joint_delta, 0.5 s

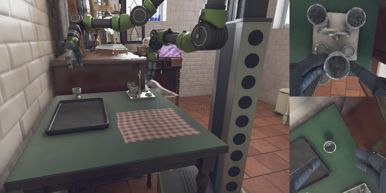R joints 0 40 51 39 -82 100, 708 -148 181, 0 0 -100, -21 -98 0, 65, tips 0 -42 145, 12 40 146, -12 41 146. L joints -64 0 97 1 -56 162, 303 -181 115, 16 4 -99, 22 -98 -1, 35, tips 0 26 145, 12 -26 146, -12 -27 147. Torso joints 724. Base. Camera 365 911 320, -4 -96 -29, -100 4 0

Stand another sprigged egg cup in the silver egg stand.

R499542429506524479501t500500500m500500500 L499558389492555511485t500489497i500509498m500511497 B500500500
